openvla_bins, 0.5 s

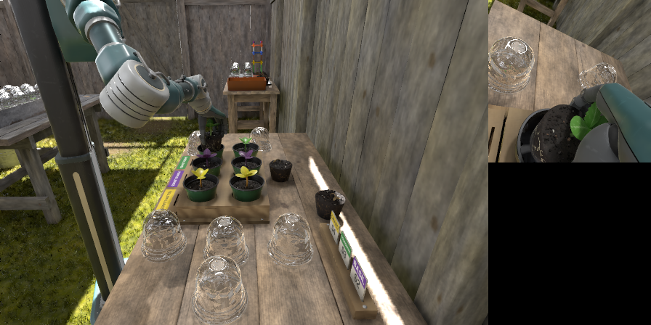R -123 -93 994, 0 90 44, 42 -40 81, 68, tips 15 6 124, 21 90 125, 4 89 126, -13 85 122, -28 87 109. Base. Camera 470, -1 -90 -43

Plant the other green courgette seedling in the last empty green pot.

128 143 136 129 128 127 208 128 120 128 128 135 128 128 134 128 128 133 128 128 132 128 128 128 128
